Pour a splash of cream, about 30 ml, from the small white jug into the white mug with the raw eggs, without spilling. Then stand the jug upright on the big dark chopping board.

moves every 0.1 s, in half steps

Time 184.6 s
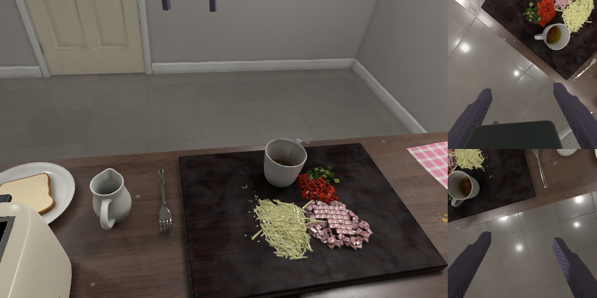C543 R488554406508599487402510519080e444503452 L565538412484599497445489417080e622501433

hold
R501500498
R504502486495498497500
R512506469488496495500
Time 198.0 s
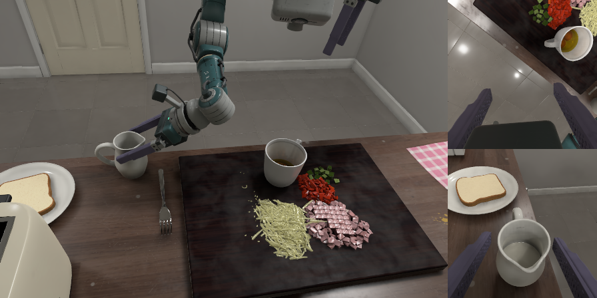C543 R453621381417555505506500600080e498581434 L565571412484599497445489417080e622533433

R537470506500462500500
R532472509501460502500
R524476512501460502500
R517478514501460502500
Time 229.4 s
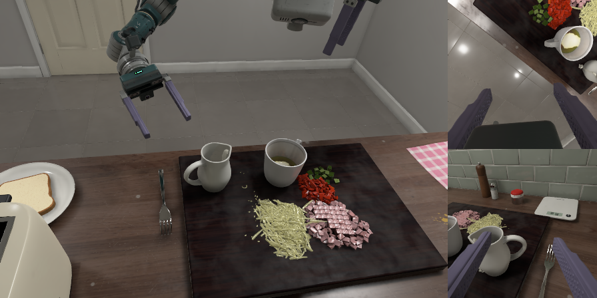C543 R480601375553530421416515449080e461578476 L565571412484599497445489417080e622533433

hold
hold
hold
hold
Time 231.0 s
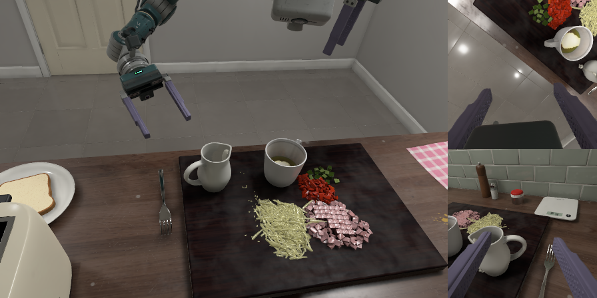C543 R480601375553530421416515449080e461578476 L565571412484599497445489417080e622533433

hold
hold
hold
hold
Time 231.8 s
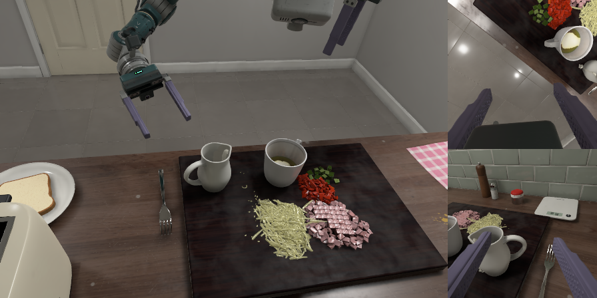C543 R480601375553530421416515449080e461578476 L565571412484599497445489417080e622533433

hold
hold
hold
hold
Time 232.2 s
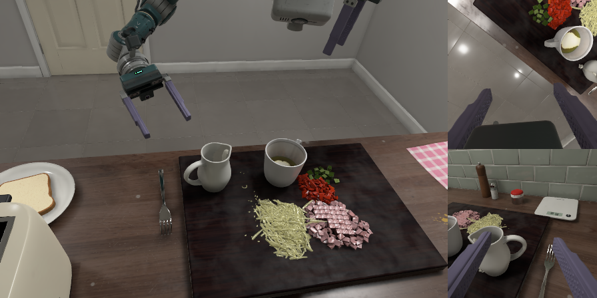C543 R480601375553530421416515449080e461578476 L565571412484599497445489417080e622533433

hold
hold
hold
hold
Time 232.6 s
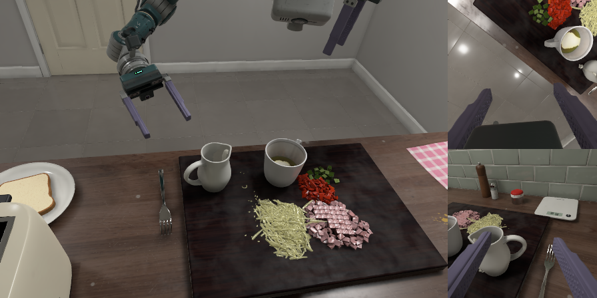C543 R480601375553530421416515449080e461578476 L565571412484599497445489417080e622533433

hold
hold
hold
hold
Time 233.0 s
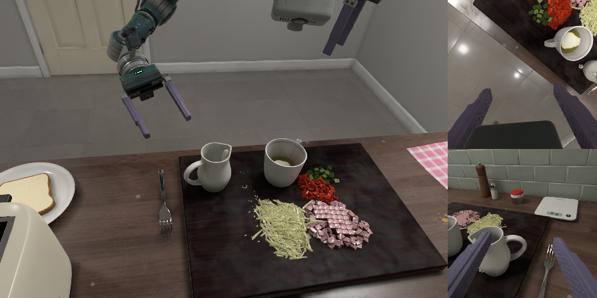C543 R480601375553530421416515449080e461578476 L565571412484599497445489417080e622533433

done
